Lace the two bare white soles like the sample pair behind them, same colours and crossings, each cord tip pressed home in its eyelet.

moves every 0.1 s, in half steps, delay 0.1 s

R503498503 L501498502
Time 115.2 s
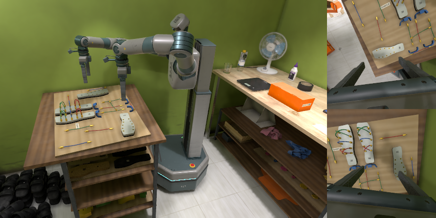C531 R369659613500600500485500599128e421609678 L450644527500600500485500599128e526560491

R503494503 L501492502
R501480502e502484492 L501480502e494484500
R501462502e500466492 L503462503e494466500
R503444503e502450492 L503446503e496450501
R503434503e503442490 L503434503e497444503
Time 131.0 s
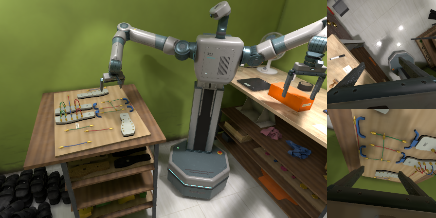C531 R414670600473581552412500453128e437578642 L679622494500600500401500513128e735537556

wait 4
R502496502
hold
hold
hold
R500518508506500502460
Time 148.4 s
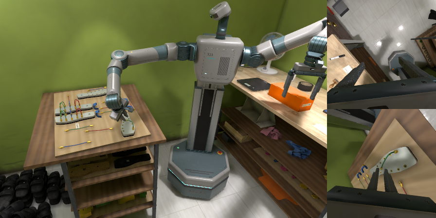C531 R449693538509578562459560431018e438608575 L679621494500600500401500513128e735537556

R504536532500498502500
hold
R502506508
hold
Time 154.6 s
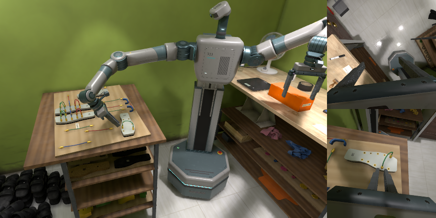C531 R437692523550584521537501407018e435610584 L679622493500600500401500513128e735537556

R438470502480498540500e482460556
R442480504480498542500
R442486506480498542500
R442492504480498542500
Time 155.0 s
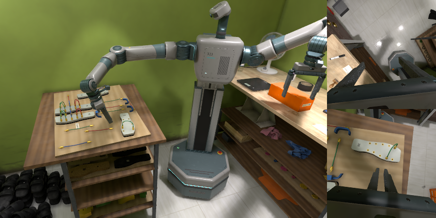C531 R426688523528595511538499408018e432604595 L679622494500600500401500513128e735537556

R440494504480498542500
R440496504480498542500
R440496506480498542500
R442498506480498542500
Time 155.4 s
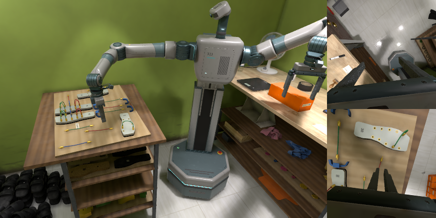C531 R415688524503600499540498408018e431602606 L679622494500600500401500513128e735537556

R442498506480498544500
R442500506480498544500
R440502506480498544500
R440504504480498542500
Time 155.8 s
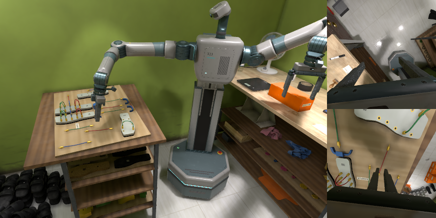C531 R404688525476596487541498409018e431601615 L679622494500600500401500513128e735537556

R442504506480498542500
R442504504480498542500
R442506504480498544500
R442508504480498544500
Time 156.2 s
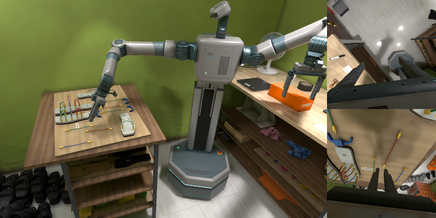C531 R394690525453585476543498410018e431601620 L679622494500600500401500513128e735537556

R442510506482498544500
R444512506482498542500
R446512504482498540500
R444516504486498534500
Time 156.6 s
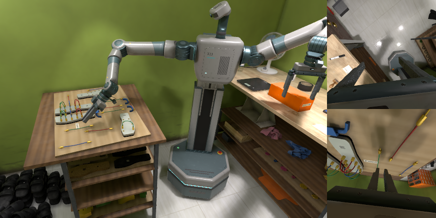C531 R383693526434568468544500410018e431602621 L679622494500600500401500513128e735537556

R444516504488498526500
R460510504
R480504504496500508500
hold
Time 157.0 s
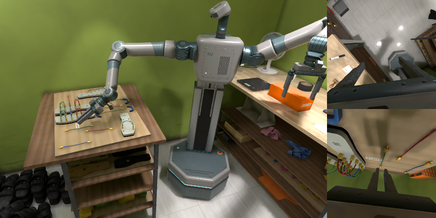C531 R376695526427558464545500410018e431604618 L679622494500600500401500513128e735537556

R500496502
hold
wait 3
R502496500
hold
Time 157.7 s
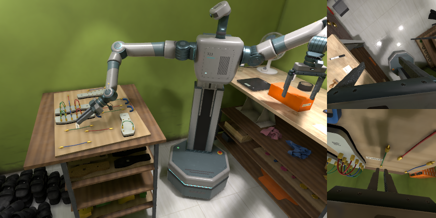C531 R375695526426557464544500410018e431604618 L679622494500600500401500513128e735537556

hold
R500496502
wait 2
R480514492500504500500
R460532480500506500500
R446544474500506500500
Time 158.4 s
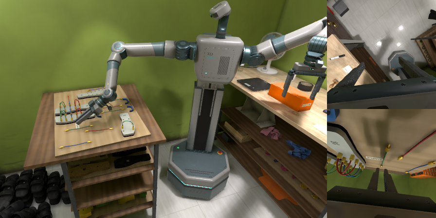C531 R372697525426557465543500410018e431606615 L679622494500600500401500513128e735537556

R446542474500504500500
R456532482e504516450
R470520488
R484508494
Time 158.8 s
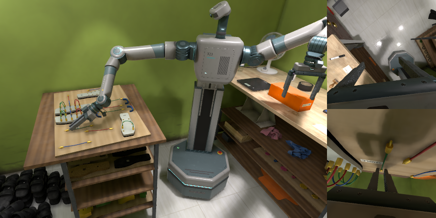C531 R363704521425557466541500409018e432610606 L679622494500600500401500513128e735537556

hold
hold
hold
R502498500500500500482
hold
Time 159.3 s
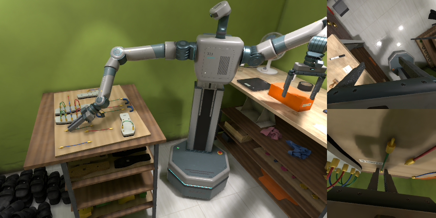C531 R362705520425557466541500409018e432610605 L679622494500600500401500513128e735537556

hold
hold
R502496502
hold
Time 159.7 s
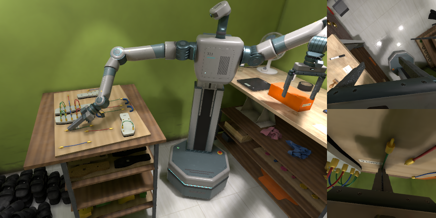C531 R362705520425557466541500409002e432610604 L679622494500600500401500513128e735537556

hold
hold
R504472502502500498500
R504446502504500494500
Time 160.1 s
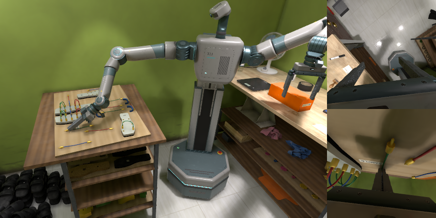C531 R363705520425558466541500409002e432610605 L679622494500600500401500513128e735537556

R504420502508502482500
R506408504512502472500
R512402500514498462500
R520404500512494456500
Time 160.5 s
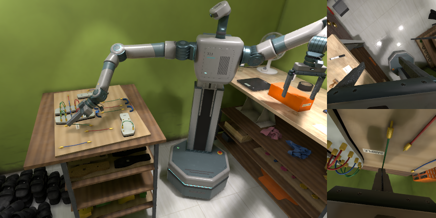C531 R363692521432567471540501408002e431604612 L679622494500600500401500513128e735537556

R526410500508492454500
R532416500502490454500
R536422500498488454500
R542428500498488454500
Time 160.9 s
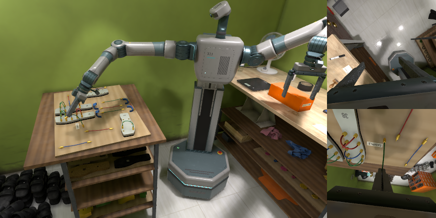C531 R367677520454584471543493410002e431600617 L679622494500600500401500513128e735537556

R548434502498490452500
R556440500500492452500
R564448500502494452500
R570454498506494454500
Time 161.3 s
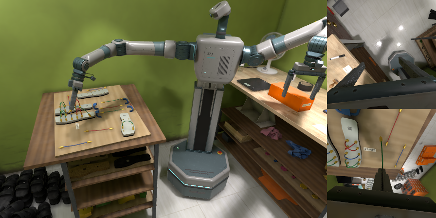C531 R375666521482593469544479413002e431599614 L679622494500600500401500513128e735537556

R574464500508496454500
R580472500510498454500
R598482500506498456500
R616488500498498460500
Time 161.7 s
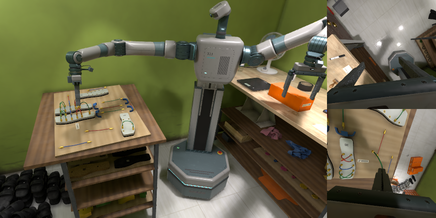C531 R388660520509596473539471413002e431598608 L679622494500600500401500513128e735537556

R634492502490500466500
R642494506484502470500
R648496506482502470500
R648498504484502468500e504506568
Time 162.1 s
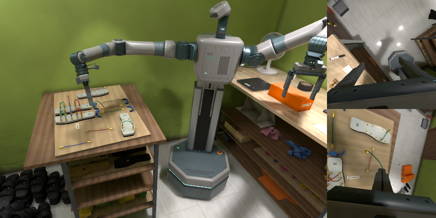C531 R410659520527590467532459415002e431598620 L679622494500600500401500513128e735537556

R648500502486502468500e506510558 Le498504498
R646504502486500468500
R632524502488500470500
R610548502490502472500
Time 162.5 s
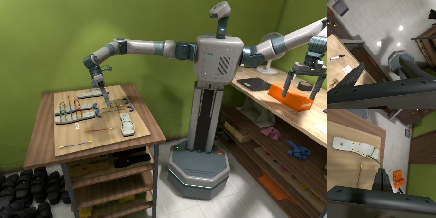C531 R436660520543581460523447419002e432600629 L679622494500600500401500513128e735538556

R572564502494502480500
R538568502
R514556502
R504540502
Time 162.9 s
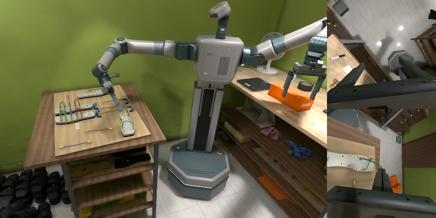C531 R447670520551574457516442420002e432600629 L679622494500600500401500513128e735538556

R502528502
R502524502
R502524502502500500500
R502524502504500500500
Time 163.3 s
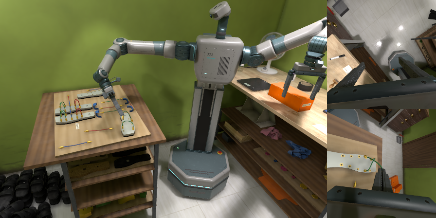C531 R448676520551574456516442420002e432600628 L679622494500600500401500513128e735538556

R500522500516500498500
R500520498528500494500
R500518498540500492500
R502520496544500492500
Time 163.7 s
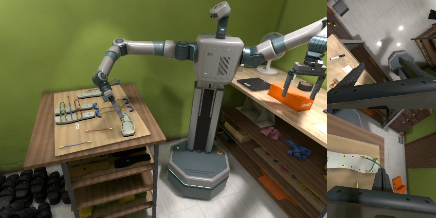C531 R447680520553577465515451414002e431601620 L679622494500600500401500513128e735538556

R502518496546500492500e498506400
R502518496546500492500e502502394
R500518498546500492500
R500520498546500492500
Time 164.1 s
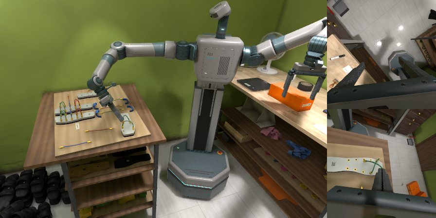C531 R447684519558580487513475404002e431602603 L679622494500600500401500513128e735537556

R500520498540500492500
R502524498534500494500
R502530498520500496500
R502538500510500498500
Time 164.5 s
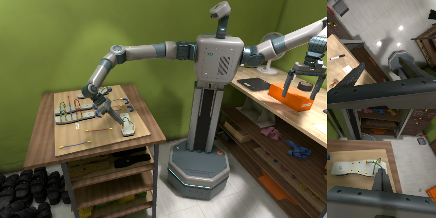C531 R447689518562578506512498401002e434605587 L679622494500600500401500513128e735538556

R502530502
hold
hold
hold
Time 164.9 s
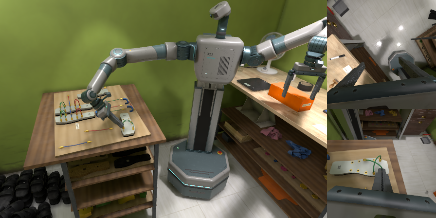C531 R447694518562578508512500401002e435607585 L679622494500600500401500513128e735538556

R500502502
R498508500
R498514500
R500516502
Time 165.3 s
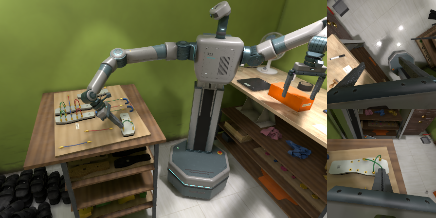C531 R447695518562578508512500401002e435608584 L679622494500600500401500513128e735538556

R504520504496500506500
R504524504492500510500
R504532504492500510500
R502540504
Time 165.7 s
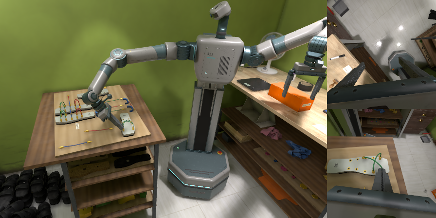C531 R447697518560580505512497401002e435608586 L680622494500600500401500513128e735537556

R502540504
hold
R502520504
R502510504e498490502
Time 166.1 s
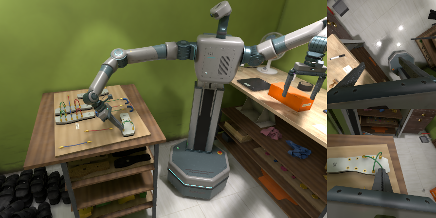C531 R447698518561580504512496401002e435609586 L680622494500600500401500513128e735537556

R502506504e498488506
hold
R502506502500500504500
hold
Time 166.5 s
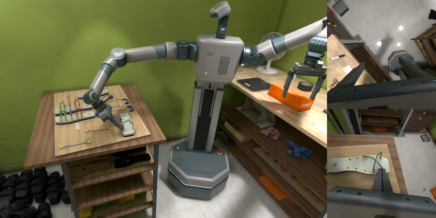C531 R447698518559580505512497401002e435607587 L679622494500600500401500513128e735537556

hold
R502508502500500502516
hold
hold
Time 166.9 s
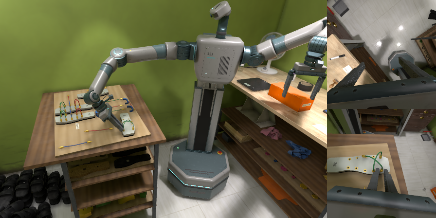C531 R447700518559581505512497401018e435607586 L679622494500600500401500513128e735537556

hold
R500492504
R490476502
R478460502
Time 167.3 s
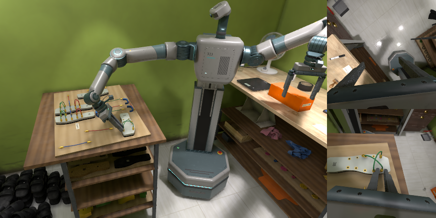C531 R447699518558581505512497401018e434607587 L679622494500600500401500513128e735537556

R474452502510508502500
R476456504520516502500
R484464506528524504500
R490470508532526504500
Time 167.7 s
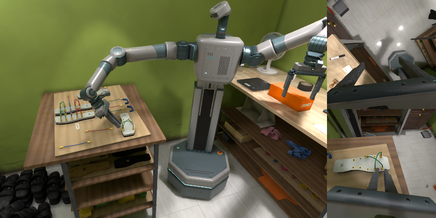C531 R442691518558581508504507400018e434605586 L679622494500600500401500513128e735537556

R496472510534528506500
R498474514534528506500
R500476518534528506500
R500480522534528506500
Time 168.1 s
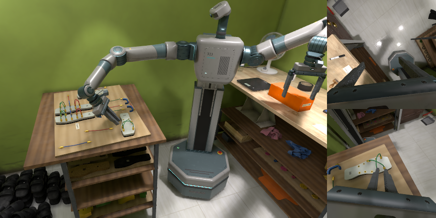C531 R441687520557581514486527405018e435603584 L679622494500600500401500513128e735537556

R500484524534528508500
R500486526534528508500e502490490
R502488526532528510500e500490492
R502492528532528510500e500490492
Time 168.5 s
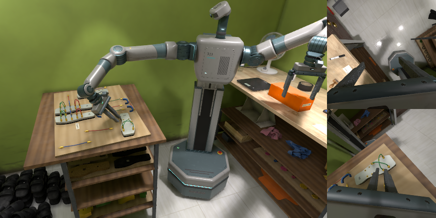C531 R441685524556580521469544416018e435602584 L679622494500600500401500513128e735538556

R502494530532528510500
R500494530534528510500
R500494530532526510500
R500494528530524510500
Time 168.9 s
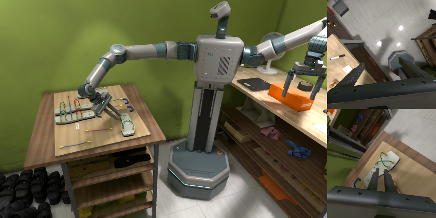C531 R441684529556578527453557433018e435601584 L679622494500600500401500513128e735538556

R502494528526520510500
R502494528522518508500
R502496522514512506500
hold
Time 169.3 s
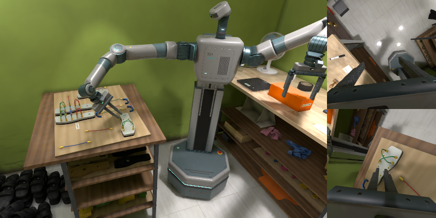C531 R441684533555577532443563447018e434600585 L679622494500600500401500513128e735538556

hold
hold
hold
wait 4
R516504508496506502500
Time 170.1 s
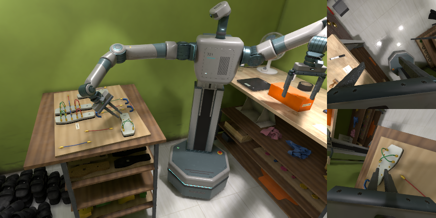C531 R441684534555577532442563448018e434600586 L679622494500600500401500513128e735538556

R532508514492516504500
R542514520488524504500
R546518520486530502500
R544524516484532500500
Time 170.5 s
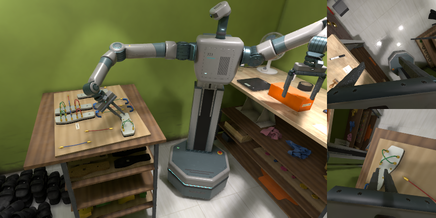C531 R447686536556580521435559452018e432600598 L679622494500600500401500513128e735538556

R540530512486530500500
R538536508490522500500
R536538506494514500500
R530534504
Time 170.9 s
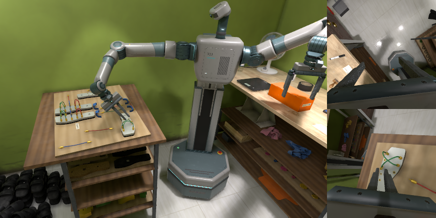C531 R453693538558581508428556458018e431602608 L679622494500600500401500513128e735538556

R522526504
R514514502
hold
hold
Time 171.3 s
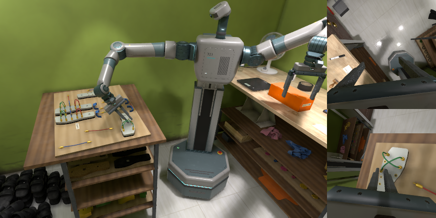C531 R456696538558581506428555459018e431603608 L679622494500600500401500513128e735538556

hold
R500498502500500500482
hold
R502498502
hold
